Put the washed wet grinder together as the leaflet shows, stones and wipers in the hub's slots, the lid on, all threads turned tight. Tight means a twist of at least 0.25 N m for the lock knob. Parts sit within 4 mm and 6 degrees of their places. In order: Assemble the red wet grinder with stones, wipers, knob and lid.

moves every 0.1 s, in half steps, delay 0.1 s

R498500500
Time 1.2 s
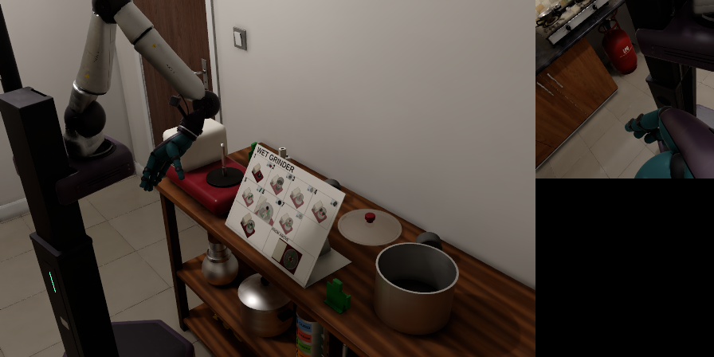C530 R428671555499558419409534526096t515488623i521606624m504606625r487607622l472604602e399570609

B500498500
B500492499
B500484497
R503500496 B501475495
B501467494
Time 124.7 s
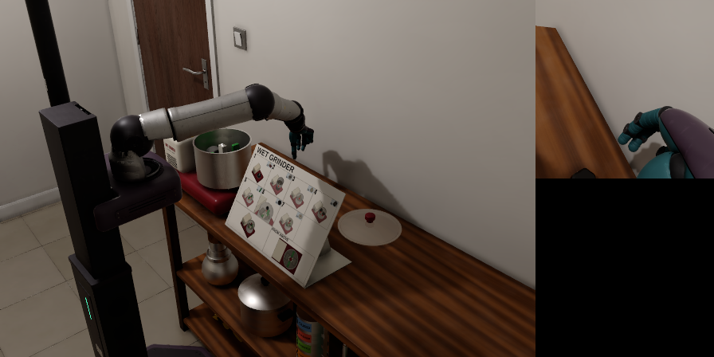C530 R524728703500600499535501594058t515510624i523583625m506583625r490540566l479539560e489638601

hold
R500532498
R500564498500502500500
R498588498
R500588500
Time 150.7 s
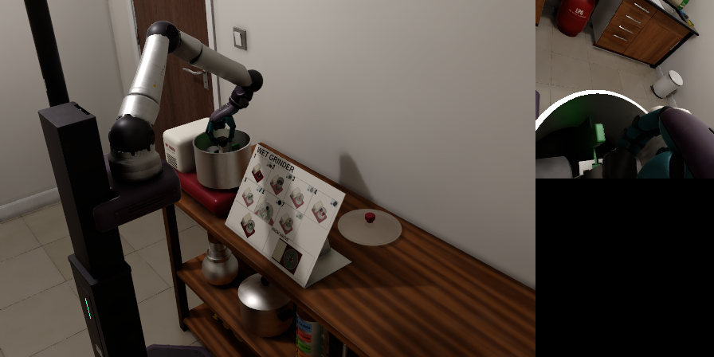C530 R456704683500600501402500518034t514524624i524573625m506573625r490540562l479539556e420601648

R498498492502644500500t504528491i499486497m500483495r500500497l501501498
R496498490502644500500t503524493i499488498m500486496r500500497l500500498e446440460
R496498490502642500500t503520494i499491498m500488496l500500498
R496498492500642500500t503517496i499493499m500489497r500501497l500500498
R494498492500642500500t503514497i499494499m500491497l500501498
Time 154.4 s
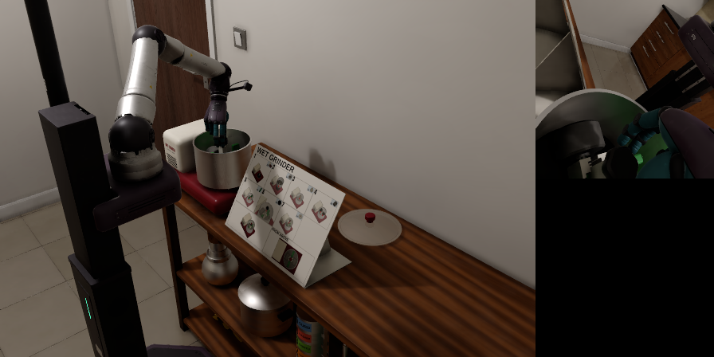C530 R455704684499600500507500400051t516515625i524581626m506580626r490540561l478540555e404604651

R494496496500358498500r500500502
R494498494500356498500r500500502
R494498494500356498500r500500502l500500502e456428432
R496498492500356500500r500500502
R496498494500356500500r500500502
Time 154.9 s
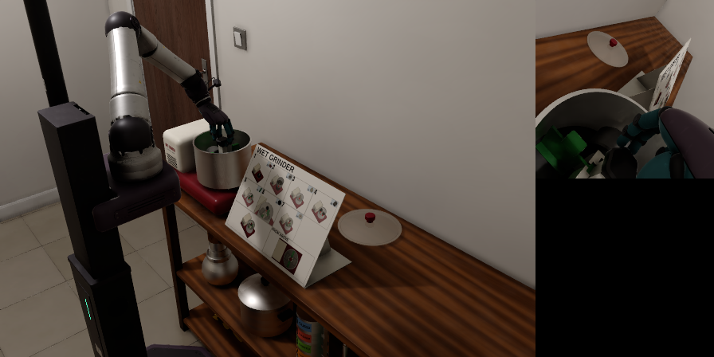C530 R454704683500600499589500454050t516515624i524580626m506580626r490540564l479538558e392590639

R496498492500356500500l500501501
R496498492500356498500
R496498492500356500500
R496500490500358500500
R496500490500358502500e512512518
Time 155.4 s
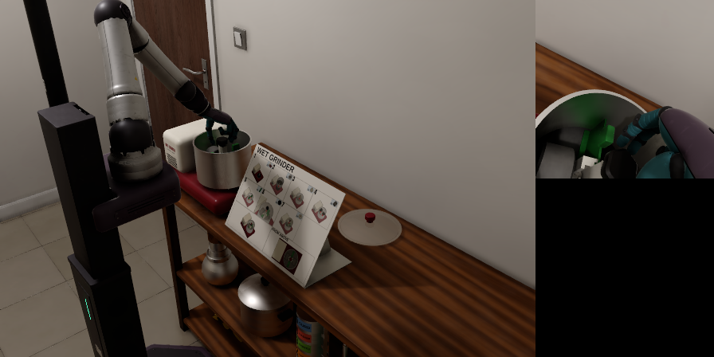C530 R455704683502600499590499544050t516515624i524580626m506579626r490540566l478539560e391583631

R498498490500358502500e540518532
R500498490500358502500e572522538
R504498492502358502500e590528540
R506498492502358502500e596536544
R506498494500358504500e594546544
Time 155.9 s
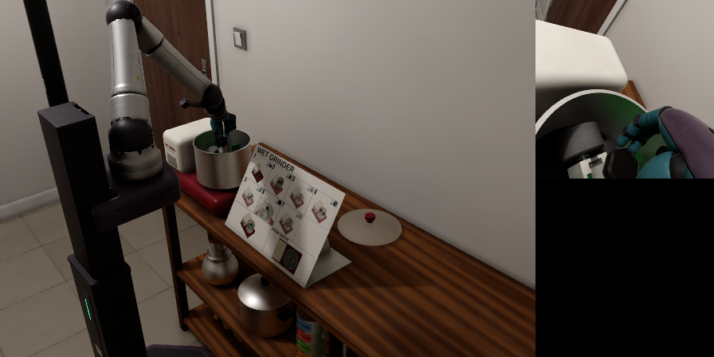C530 R455704683502600500499500600050t516515624i524580626m506579626r490540566l478539560e404587638

R504498494500356504500
R506500496500356504500
R506498496500358502500
R506498498500358502500
R502498498498358502500
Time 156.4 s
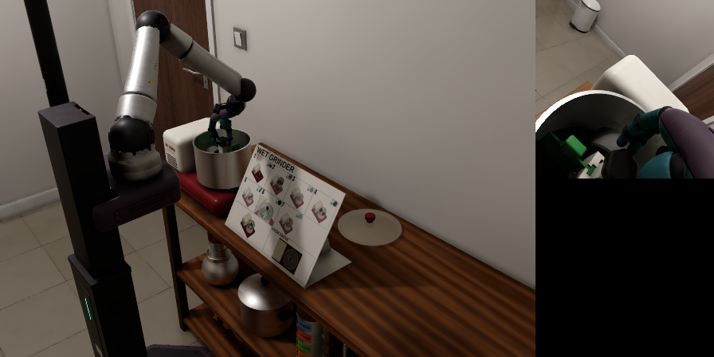C530 R456704683501600501413500550050t516515624i524580626m506579626r490540566l478539560e419598646

R502500500498358502500
R502500500498358502500
R500498502498358500500
R498498502500358500500
R496498502500358500500
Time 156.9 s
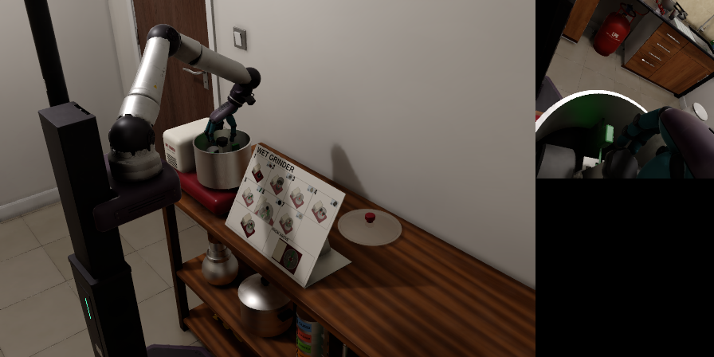C530 R456704683500600501413500451050t516515624i524580626m506579626r490540566l478539560e418609653

R496498502498384500500
R498498500498426500500
R500498500
hold
hold
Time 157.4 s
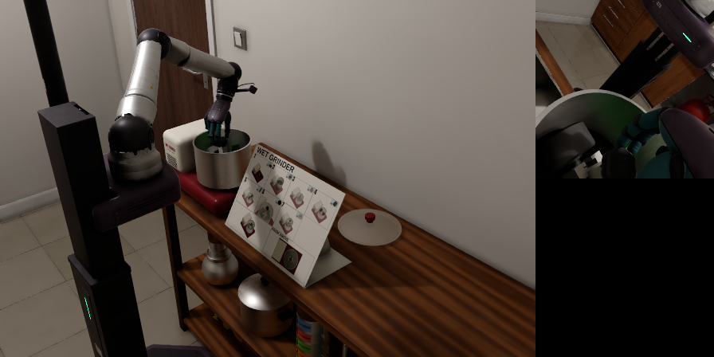C530 R455704684499600500458500409050t516515624i524580626m506579626r490540566l478539560e412610654

hold
R498498496500502500500t499505500i500495499m501494499
R498498496500504500500
R500498496500514500500i500495500m500495500
R502498496500528500500t500504500i500501500m499500500
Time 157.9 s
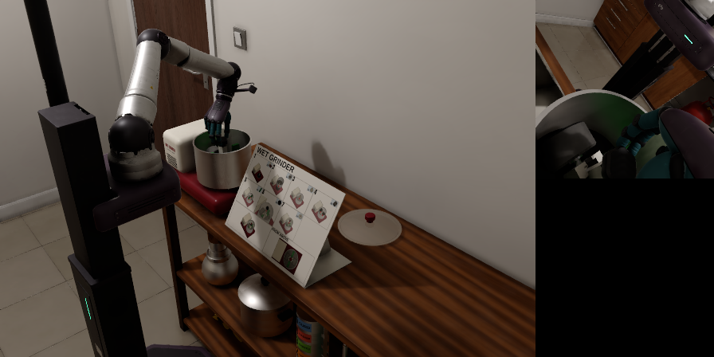C530 R455704684499600500457499410041t515519624i524576625m507575625r490540566l478539560e412610654

R502498496500564500500m500501500
R502500496502600500500t500499500i499499500m500499500
R504500494500626500500t501510498i499493499m500493498r500501499l501500499
R504498492500638500500t502524493i499486498m500486496r500500497l501500497
R502496492500642500500t504536486i498480495m499481493
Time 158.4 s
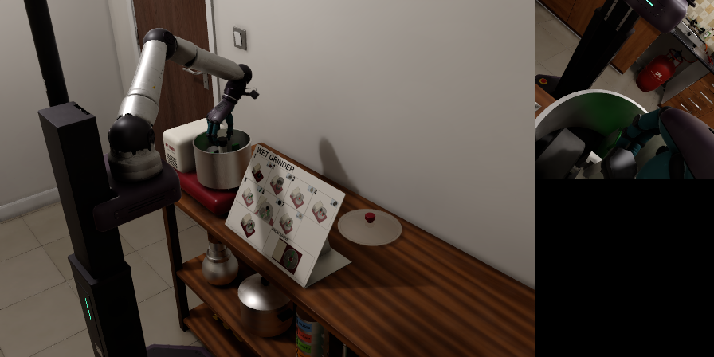C530 R456704683500600500414500449036t514523624i524574625m506574625r490540565l479539559e419608652

R502496492502644500500t505532489i498482496m499483494r500500497l501500497
R500496492502644500500t505530490m499483494r500500497
R500496492502644500500t505527492i498485497m500485496r500500497l500500498
R498496492502644500500t504523493i498487497m500487496r500500497l500500498e458440464
R498496490500644500500t504519495i499489498m500489497l500500498e444442462
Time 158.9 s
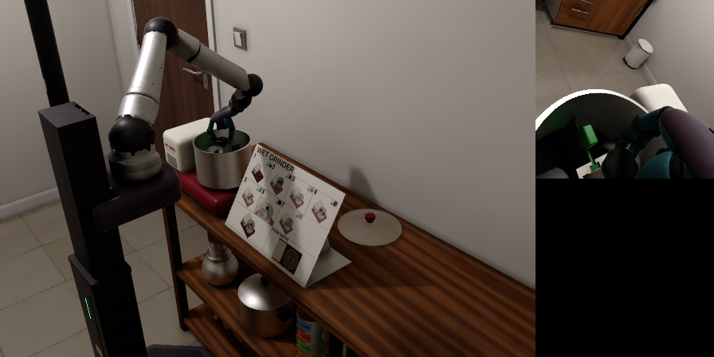C530 R456704683500600501412500547034t514523624i524573625m506572625r490540560l479539555e418597645

R496496490500644500500t503516497i499491499m500491498r500501497l500501498e430444460
R496496492500642500500t503513497i499493499m500492498l500501498
R494498492500642498500t503512498i499494499m500493498
R494498492500642498500t504510498i499495499m500494498r500501499l500501499
R494498492500644498500m500495498e400472458
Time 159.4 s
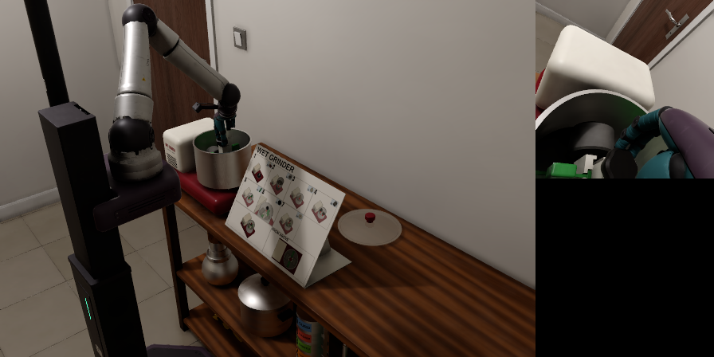C530 R455704683501600500495500600035t514522624i524573625m506572625r490541557l479540552e402586637

R492498492500644500500r499501499l500501499e410480462
R492498494500644498500t503513497i499493499m500493498r499502499
R494498496500644498500t503515497i499492499m500492498
R494498498500644498500t503517496i499490498m500490497
R494498500500642498500
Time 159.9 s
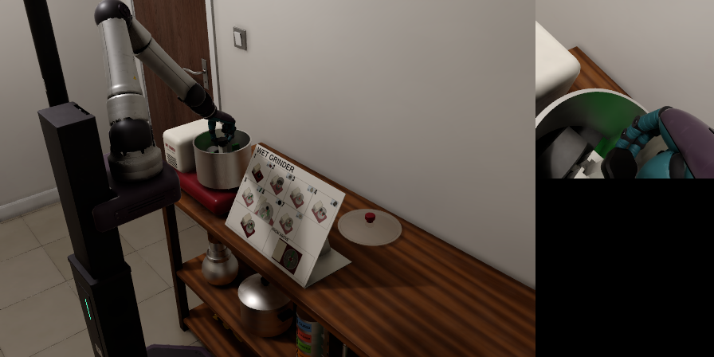C530 R455704683501600500583499556035t515523624i524574626m506572625r490543556l478542551e391583631

R492498500498642500500t503517496i499491498m500492497
R492498500498642500500t503516497i499492499m500493498
R494498502500644502500
R496498502500642502500
R496498502500642502500t503514497i499492498e548572568
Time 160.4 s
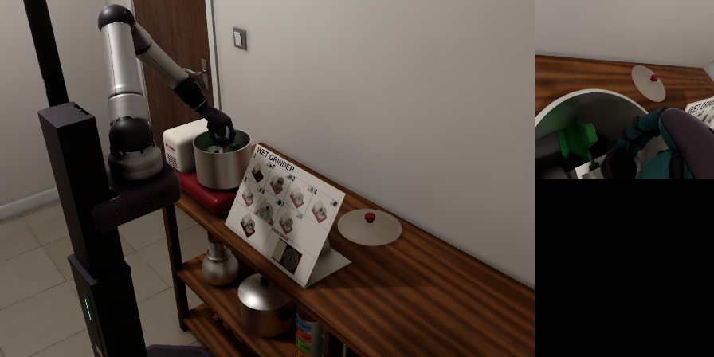C530 R455704683501600500590499457035t514523624i524574626m506573626r490543556l478542551e393592641

R498498502498642502500t503512497i499493498m500493498
R500498502498642502500t503510498
R502498502500642502500i499493499
R502498500500642502500t503513497i499491499m500492498
R504498500500634502500t503515496m500491497
